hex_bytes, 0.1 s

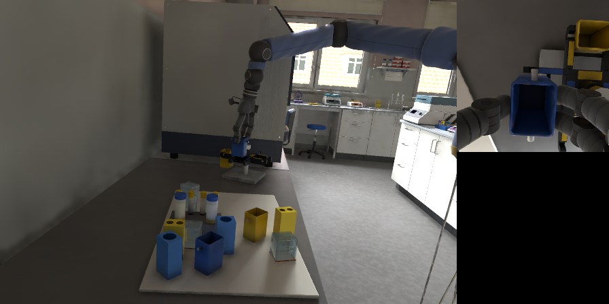R 69 261 1349, -13 99 6, 41 0 91, 41, tips 0 -32 176, 15 31 178, -15 31 178. Base. Camera 463, 2 24 97, 100 -7 0

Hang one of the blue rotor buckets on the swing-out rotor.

7F27FC89780B7F7801D3F800800800800800800800800800800800800
